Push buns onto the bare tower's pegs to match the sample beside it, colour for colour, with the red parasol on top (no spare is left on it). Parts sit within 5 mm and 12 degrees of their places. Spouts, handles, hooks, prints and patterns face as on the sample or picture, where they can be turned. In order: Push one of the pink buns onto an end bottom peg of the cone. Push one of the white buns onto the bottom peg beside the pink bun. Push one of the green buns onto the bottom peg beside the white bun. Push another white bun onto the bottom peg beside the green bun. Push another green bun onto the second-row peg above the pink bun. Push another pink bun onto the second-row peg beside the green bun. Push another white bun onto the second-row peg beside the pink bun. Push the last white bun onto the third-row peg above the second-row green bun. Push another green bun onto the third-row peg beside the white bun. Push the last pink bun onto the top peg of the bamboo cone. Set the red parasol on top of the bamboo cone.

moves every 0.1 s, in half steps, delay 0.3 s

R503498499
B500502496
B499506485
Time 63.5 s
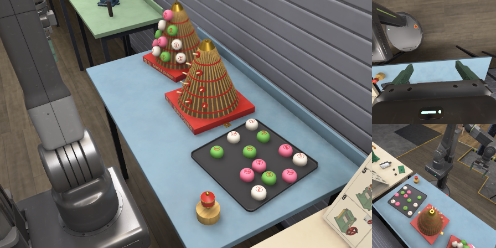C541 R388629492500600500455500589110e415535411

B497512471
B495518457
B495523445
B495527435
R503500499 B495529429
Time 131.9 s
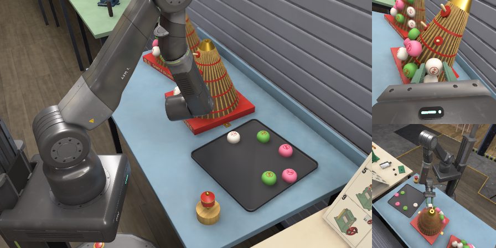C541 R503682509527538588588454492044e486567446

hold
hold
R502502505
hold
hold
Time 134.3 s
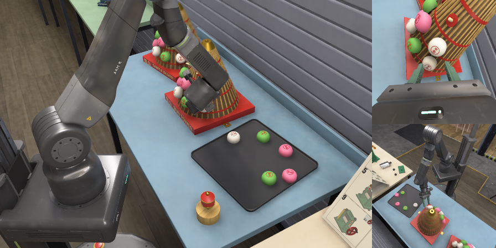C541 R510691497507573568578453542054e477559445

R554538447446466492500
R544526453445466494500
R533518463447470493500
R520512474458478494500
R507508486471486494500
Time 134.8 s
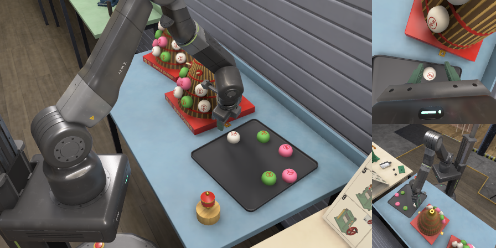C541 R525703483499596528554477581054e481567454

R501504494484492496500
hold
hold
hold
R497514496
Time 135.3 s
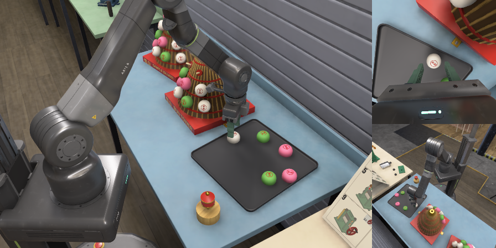C541 R529705479500600500540500592054e480570460

R496530495
R496536498
R498532499
R498524499
R498516499
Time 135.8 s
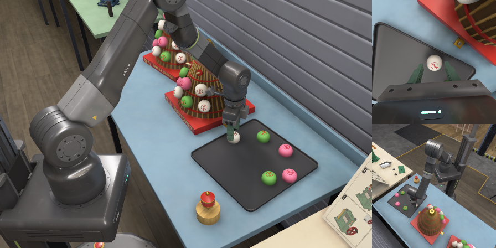C541 R529711479500600500540500591054e482574462

hold
hold
R499498497500500500486
R499500497
hold
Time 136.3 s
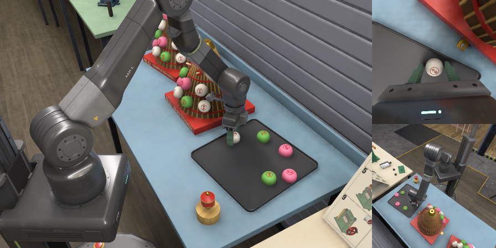C541 R529715479500600500540500591054e484577463

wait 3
R498498499500500500495
hold
hold
R498482499501500498490
R496462498499494497500
R487440500491470495500
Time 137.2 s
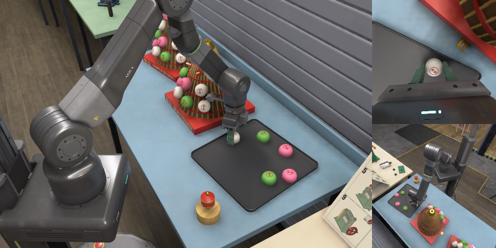C541 R529715479500600500540500591044e484577463

R478428504480446492500
R468422510471430490500
R461422514468422488500
R453424521466420487500
R448428527464422486500
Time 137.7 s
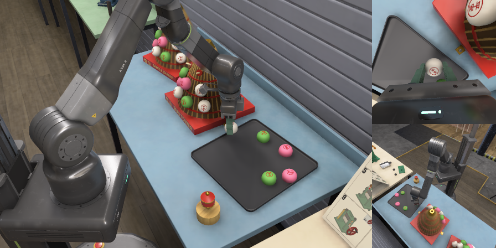C541 R525700480507599488507511599044e473566463

R441432537464424486500
R436436546464424486500
R433444556464426486500
R432452562463428485500
R433458569461428484500
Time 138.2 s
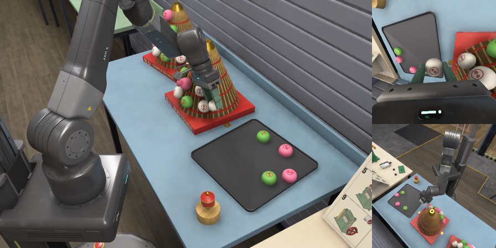C541 R511681489535589472445544571044e451556466

R437464575459430483500
R444472579455432482500
R450478580452434480500
R459482580450438479500
R466486579449442476500
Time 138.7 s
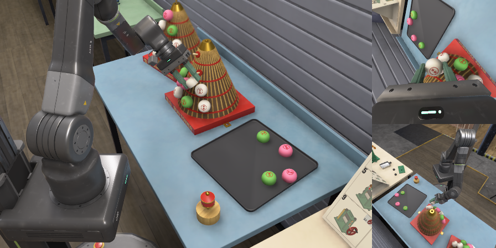C541 R494670509566571474427569503044e433556474

R477490576448446475500
R485492569448452475500
R498496548461464480500
R507500526475478487500
R509502509489490495500
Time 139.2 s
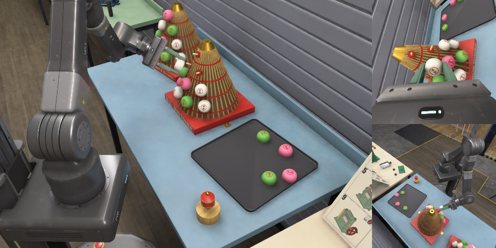C541 R486667530589544487458565437044e424566487

hold
R501498498
R501498498
hold
hold
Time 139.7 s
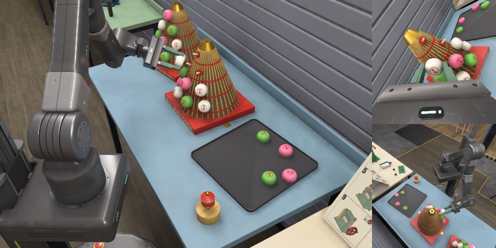C541 R486667534592538492469560426044e424569489

hold
R504500497
hold
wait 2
R508500497
R517502498501500498500
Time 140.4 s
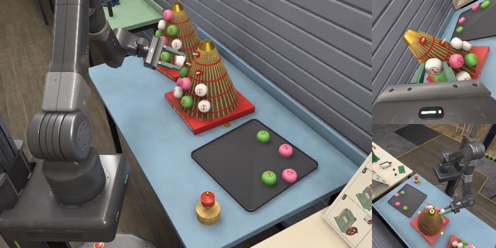C541 R487667534592538491469560426044e425570489

R522504496
R524506497
R524508497
R525510495
R527510496
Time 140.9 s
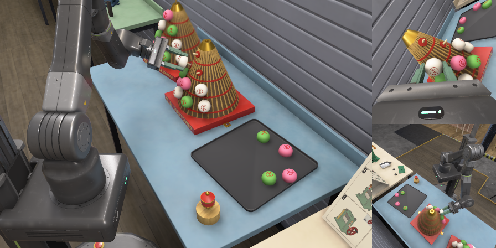C541 R491668534592537492469560426044e427571490

R527510496
R520508497
hold
hold
hold
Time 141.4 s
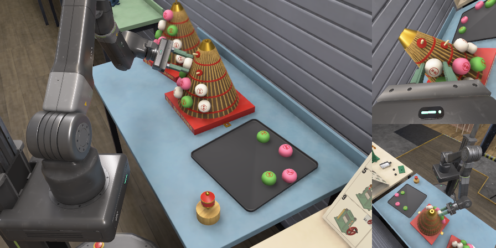C541 R495670533593537492469560426045e431572491

R505500498
R501498498500500500510
hold
hold
hold
R496498498
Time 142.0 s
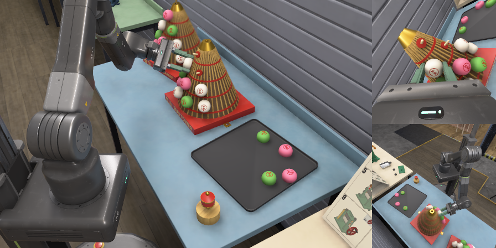C541 R495670533593537492469560426044e430572490

R485494499
R474488498502502501500
R470484484515510506500
R475482465528522512500
R497486436538532522500
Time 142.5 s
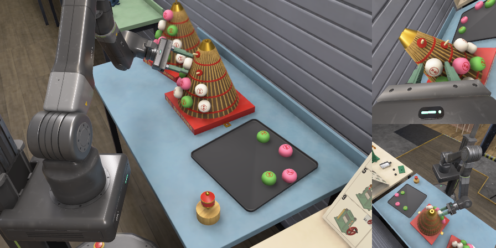C541 R492669533592537491469561427054e428571490

R521496412543538531500
R548508399539542534500
R563518400533544533500
R575528406528546533500
R581534413526548529500
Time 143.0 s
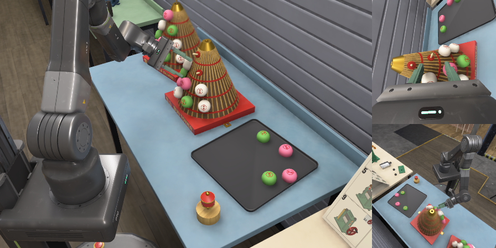C541 R494667516578560482439569462054e431558477

R585540422525550526500
R586546429526552524500
R588548438527554523500
R590550443527554523500
R591554450527556521500
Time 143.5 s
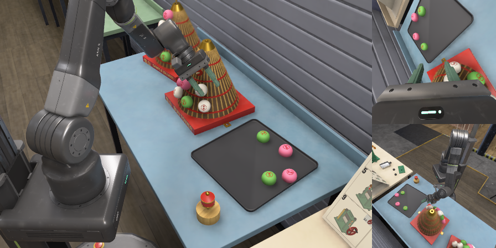C541 R516677494548583471416553513054e450557468

R591556459530558520500
R587558466533558519500
R584560471534556517500
R576558479532552516500
R563552487530544516500
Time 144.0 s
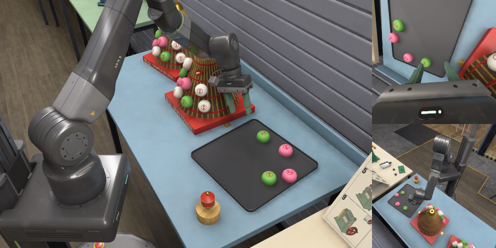C541 R540692481516597480429526566054e476569463

R541538494521528511500
R522526496512516506500
hold
R501502498
hold
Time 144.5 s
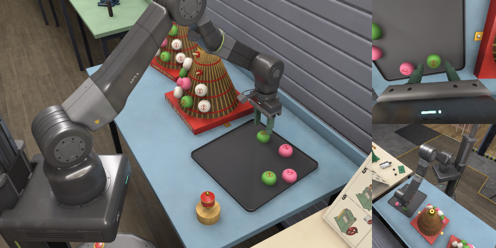C541 R555705478500600499455501589054e492581457

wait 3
R496496498
R495496497
hold
hold
R498498499
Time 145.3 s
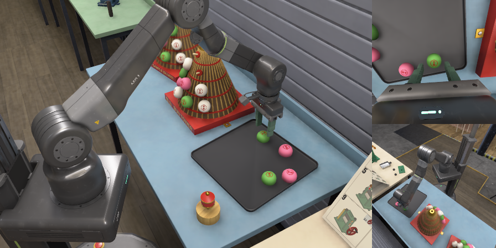C541 R555705478500600499455500589054e492581457

hold
R498506499
R498522499503500499500
R498532499
R499534497
R501528498
R498520499
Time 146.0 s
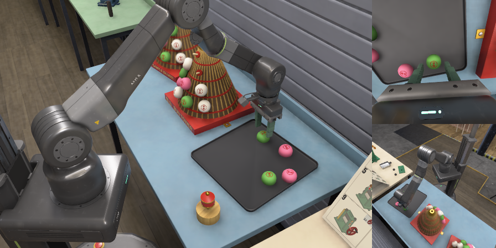C541 R555709478500600500455500589054e494584458

R498510499
hold
hold
R496498498500500500487
hold
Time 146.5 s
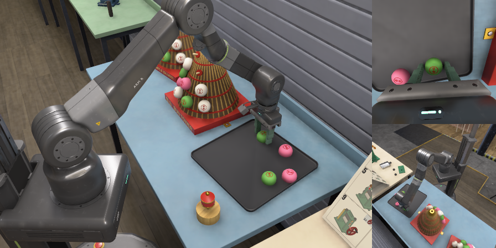C541 R555715478500600500455500589054e495587459

R498500499
hold
hold
hold
hold
hold
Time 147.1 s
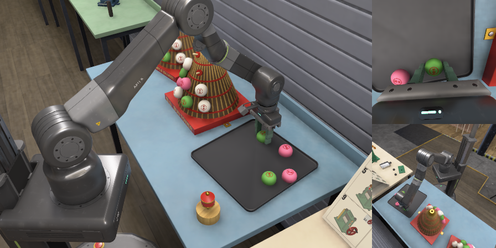C541 R555715478500600500455500589044e495587459

R499482497500500500490
R496464498503506499500
R489456503516526499500
R479456510530548499500
R468456515539562502500
R459456522542566506500
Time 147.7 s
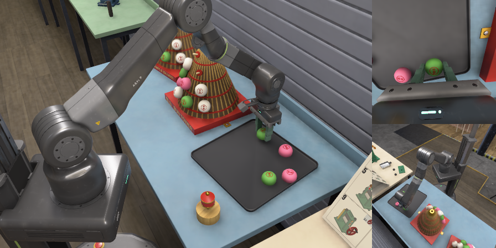C541 R554709479501600505463496593044e493583457

R452454527545566509500
R445450532545564512500
R437444535547562518500
R433440538547560522500
R428438539547558526500
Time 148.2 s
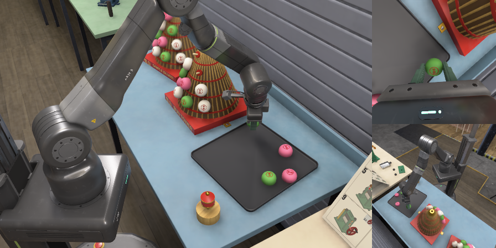C541 R543698485509591540521459589044e486567448

R422436543548556529500
R421436545549554532500
R422438543550554535500
R421440540548552538500
R421444540549550541500
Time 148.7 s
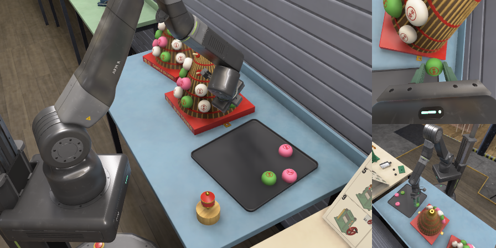C541 R524682496520571568571442540044e474555440

R424450539551550542500
R431458534551550542500
R440468530548550543500
R451480526542548540500
R468494522531536527500
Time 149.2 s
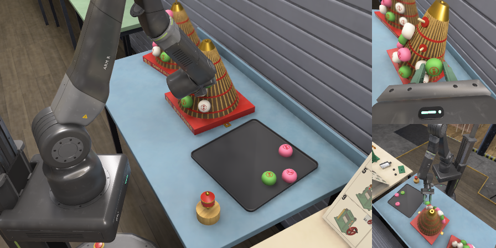C541 R505668507535548580593470477044e467550438

R487502516519522516500
R498502508510510507500
R499500502
hold
hold
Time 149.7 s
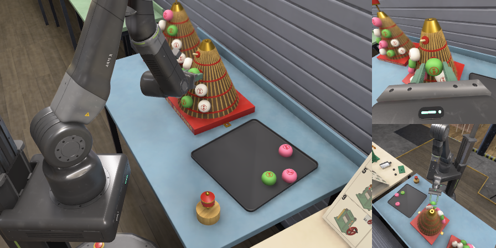C541 R498667512548538579585500448044e468553446

R504500506500498500500
R507504513
R510506516
R510508516
R511508519
R511508519
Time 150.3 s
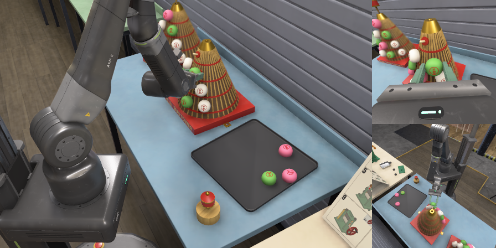C541 R499668514548538579586500448044e469555448

R511508519
R510508516
R505506512
hold
hold
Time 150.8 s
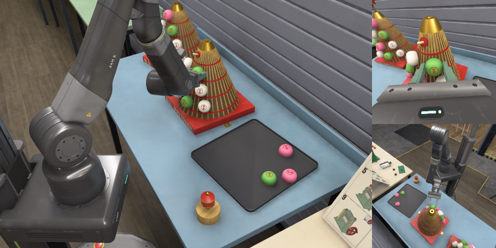C541 R502670519548538579586500448045e470557451

R504502506
hold
R501500503
R498498499500500500511
hold
R498498499
hold
